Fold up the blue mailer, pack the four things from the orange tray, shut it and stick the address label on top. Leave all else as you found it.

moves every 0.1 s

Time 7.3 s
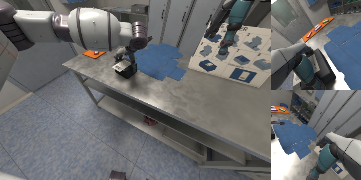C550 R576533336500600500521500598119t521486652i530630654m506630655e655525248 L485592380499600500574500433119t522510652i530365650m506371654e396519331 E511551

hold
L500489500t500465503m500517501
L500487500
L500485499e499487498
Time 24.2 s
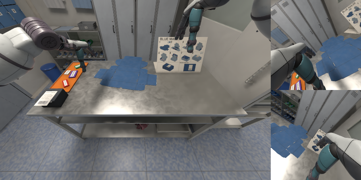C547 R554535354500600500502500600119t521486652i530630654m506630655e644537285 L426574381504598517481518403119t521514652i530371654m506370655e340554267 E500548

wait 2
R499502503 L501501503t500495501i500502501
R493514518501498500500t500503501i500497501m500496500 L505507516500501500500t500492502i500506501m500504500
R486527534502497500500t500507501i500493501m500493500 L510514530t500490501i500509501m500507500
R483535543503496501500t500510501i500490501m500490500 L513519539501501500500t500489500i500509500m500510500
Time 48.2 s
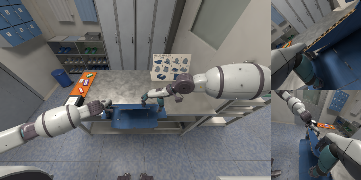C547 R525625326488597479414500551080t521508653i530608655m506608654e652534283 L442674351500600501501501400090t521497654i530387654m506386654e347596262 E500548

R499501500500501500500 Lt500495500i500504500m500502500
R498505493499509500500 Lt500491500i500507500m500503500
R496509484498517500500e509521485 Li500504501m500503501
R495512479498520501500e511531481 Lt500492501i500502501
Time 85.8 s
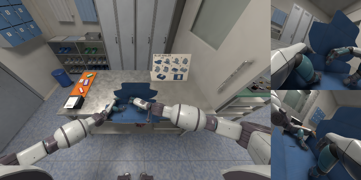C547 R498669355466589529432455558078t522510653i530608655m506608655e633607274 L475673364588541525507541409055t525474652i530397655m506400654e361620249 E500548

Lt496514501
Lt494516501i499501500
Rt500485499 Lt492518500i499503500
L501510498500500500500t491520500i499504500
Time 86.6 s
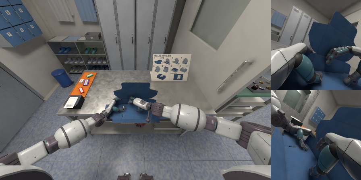C547 R497669355466589529432455558078t521510654i530608655m506609654e633607274 L475673364588540527506545411057t528476652i530398654m506400654e361620250 E500548

R501491500 L502511497503500500500t484528499i499504500
R509480497500502502500t500483498m500499500 Lt483529498
R524474493497505503500t500505501i500497500m501498500 Lt481531497
R540479488493508504500t501526502i500489500m501494500 L502512496502499501500t480531497
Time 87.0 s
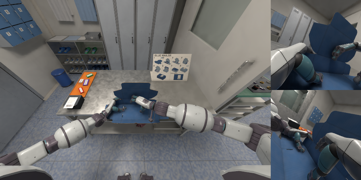C547 R504660351465589528437455563087t521499653i530606655m506607654e638603270 L475672364588538527507546412058t527479653i529401654m506400654e361620249 E500548

R552488485489510504500t502540499i500481499m500490499e536470469 Lt479529496
R558494484488511504500t500498500i500504500m500502500e537465467 Lt478528496i501500501
R560496484487511504500t500487499 Lt478528495
R560498484487511504500t499493500i500504500m500498500
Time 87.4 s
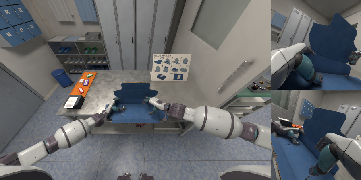C547 R528657343463591518451464579077t522509653i530606655m506607654e653590256 L475671364588538527507547412059t526480653i530400655m506400654e361620249 E500548

R560495486487511504500t500502499i500498499m500497500 Lt478526495
R561500491485513505500t500501500i500501500m500501500 Lt478523495i500500499
R561505501483515506500t500495500i500507500m500506500 Lt478521495
R556514515481516507500 Lt478518495
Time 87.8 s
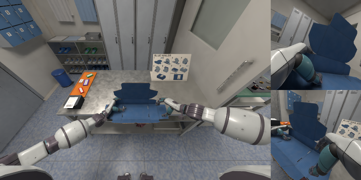C547 R554657340457590506471480594077t521510653i530607655m506607654e663573243 L475672364588538528508546412058t525479651i530400654m506400654e361621249 E500548

R549519531480517508500 Lt478516496i500499500
R532522545483514506500 Lt479515496
R509521554489510503500e485513539 Lt479515496
R494516545494506500500
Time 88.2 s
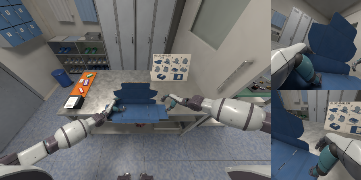C547 R564666358449586496490499600080t521508653i530608654m506608654e661571253 L475672364588539527507546411058t524478650i530399654m506400654e361620249 E500548

R494508524
Lt478515496
R499500500
R499500500500500500500
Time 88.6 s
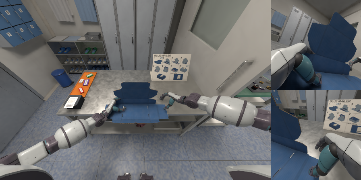C547 R563667361450587496491500600080t521508653i530608654m506608654e659573258 L475672365588539527507545411058t523478650i530399654m506400654e361621249 E500548

hold
R499502502
Lm499499501
Rt500497500i500502500m500503500 Li500501501
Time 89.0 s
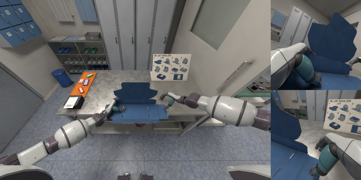C547 R563667361450587496491500600080t521508653i530609654m506608654e659574257 L475672364588540527507545411059t523478650i530399654m506399655e361621249 E500548

Rt500493500i500506500m500506500
Rt500490500i500509500m500509500
Rm500507500 Lt480516497m500500499
hold
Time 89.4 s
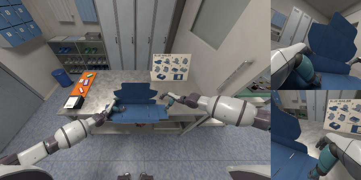C547 R563667361450587496491500600099t521498653i530617655m506617654e659574257 L475672364588540527507545411059t523478650i530399655m505399655e361621249 E500548

Lm501501499
R491503500 Li500501499
R475507497
R464510492500500500500
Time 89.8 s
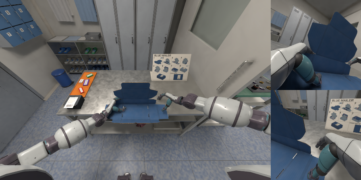C547 R557669360450586495491500600100t521498653i530618655m506618654e657577258 L475672364588539527507545411058t523478650i530400654m506399654e361621249 E500548

R465510488501500499500
R471508481503500499500 Lt481516497
R477505472505500499500
R477502473506500500500
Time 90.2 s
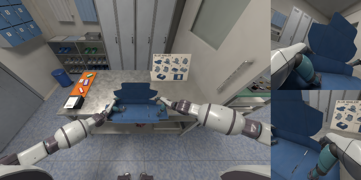C547 R545671351451587500491495599100t521498653i529619654m506618654e655586254 L475672364588540527507545411058t523478650i530400654m506399654e361621248 E500548

R469500483506500503500e493523488 Lm499500501
R461501493503500506500
R458502500501499507500
R479501501
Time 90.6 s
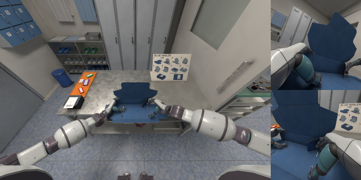C547 R530670348445583504492490599099t521498653i529617655m506618654e650597252 L475672364588540527507545411058t523478650i530400654m505399655e361620249 E500548

R517499498502499499500i502501500
R546497494503500495500 Lt481516497
R555496489503501494500i501501500 Lm501500499
R545493479504501496500i500501500e523466471
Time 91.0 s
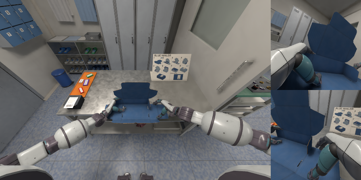C547 R548669344451587509492486599100t521498653i530618655m506618654e656589244 L475672364588540527507545411058t523478650i530400654m506399654e361621249 E500548

R528490464505500498500e521465468 Li500499500
R506492458504500499500e514478472 Lt482516497
R485498464503500500500e503500481
R474506483e494518496 Li500500501
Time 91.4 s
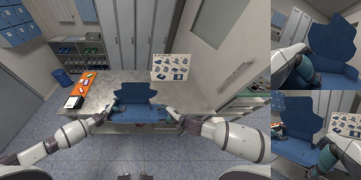C547 R548666329452587514492480598100t521498653i530618655m506618654e662580233 L475672364588540527507545411059t523478650i530399654m506399654e361621249 E500548

R476506513496500500500e488524514
R482507533492500501500
R489508542492501503500
R490509540493503505500
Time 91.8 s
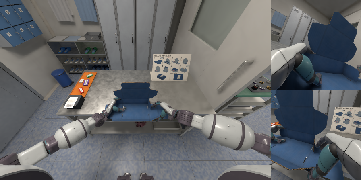C547 R542669342449586507494489599101t521497653i530618655m506618654e657589242 L475672364588540527507545411059t523478650i530398655m506399654e361621249 E500548

R484508533493504506500 Li500502500
R476507522495504507500
R470504511497503507500t501502500 Lm500500501
R466504502498503507500e484525506 Li500501499
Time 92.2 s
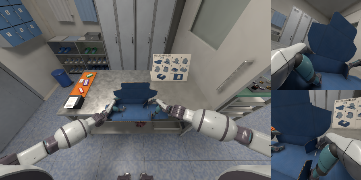C547 R532671349441580503499495600101t519497653i529617655m506618654e650597251 L475672364588540527507545411059t523478650i530399655m506399655e361620249 E500548

R463504500498503507500 Lt483516498
R470503500499502505500t503502501
R484502500500501503500
R506500501501500500500t502500501m501503500 Li501501500m499501499
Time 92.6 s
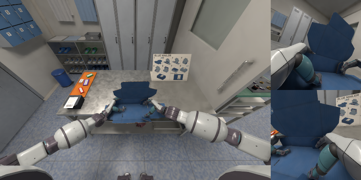C547 R523671349436577504502496600097t522500654i530618655m505616654e645605252 L475672364588539527507545411059t524478650i530399654m506399655e361621248 E500548

R528497501501500497500t501499500
R544493501502500496500m501504500
R548493500502500496500t500498499m500501500
R537495500502500496500t499499500
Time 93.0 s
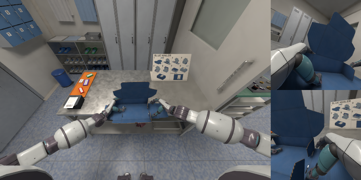C547 R541668349440580507502493600100t523498653i530618655m506619654e653594247 L475672364588539527507545411058t524478650i530400654m505400654e361620248 E500548

R517498501t499499500m500499500
R503500501m500499500 Lm501499500
hold
R500501501
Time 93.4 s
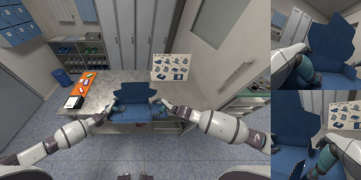C547 R543668348441581507502493600100t522498654i530618655m506619654e655591245 L475672364588539527507545411058t524478650i530400654m506399654e361620248 E500548

Li500501501
hold
R500502501 Lm500500501
R500503500
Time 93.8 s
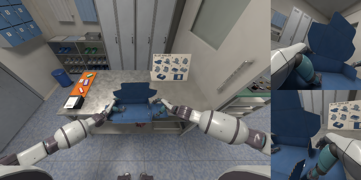C547 R543668348441581507502493600100t522498653i530618655m506619654e655591245 L475672364588539527507545411059t524478650i530400655m506399655e361620248 E500548

Li499500500
hold
hold
R521501488499499500500 L501513497506500501500
R542502475499498499500e522462477 L501512496508500501500m500501499
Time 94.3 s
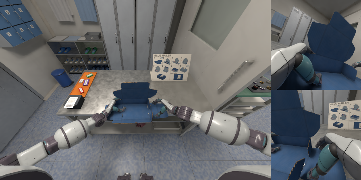C547 R546668346442581506501493600100t522498654i530618655m506619654e657589243 L475671364588539528507546412059t524479650i529399655m506399655e361621248 E500548

R552502469500498499500e524455471 L501511496509500501500
R550502469500498499500 L501512496509500500500
R543504472 L501512496508500500500i501500499
R536504477499498500500 L501513497508500501500
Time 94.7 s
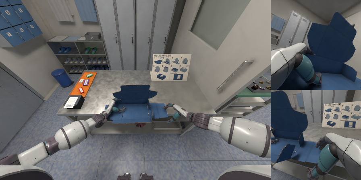C547 R566669333443582506499492600100t522498654i530618655m506619654e665572231 L475671364588537530507552415058t524478651i529401655m506400654e361621248 E500548

R531505480 Li502499499
R525506484499499502500 L501513498506500501500i502498500
R518510487499499504500
R514511490500500505500
